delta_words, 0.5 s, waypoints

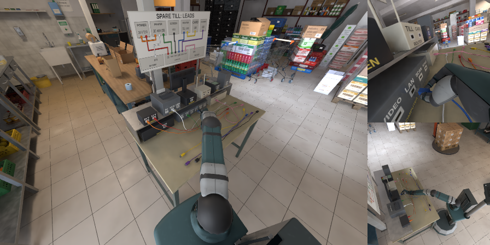R 152 715 949, -48 58 65, 80 0 59, 0, tips 16 35 124, 16 58 125, 6 39 70. Base. Head -28 42. Camera 766, 0 67 74, 100 0 0

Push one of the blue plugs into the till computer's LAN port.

R left 8 away 9 ccw 1t502524490i505477490m500501500 B500500500
